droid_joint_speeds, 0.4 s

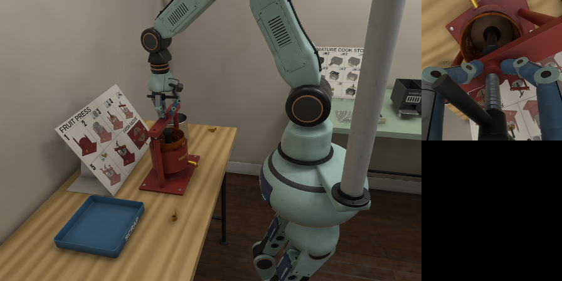R joints 23 19 106 2 51 -39, 432 -177 1063, 0 0 -100, 96 27 0, 26, tips 0 -20 146, 18 10 146, -19 12 146. Torso joints 322. Base. Camera 291 763 1506, -2 -86 -51, -100 3 -2

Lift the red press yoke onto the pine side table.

[-0.10, -0.16, -0.09, -0.01, 0.25, 0.12, 0.92, 0.000, 0.000, 0.000, 0.000, 0.000, 0.000, 0.000, 0.000, 0.000, 0.000, 0.000, 0.000, 0.000]
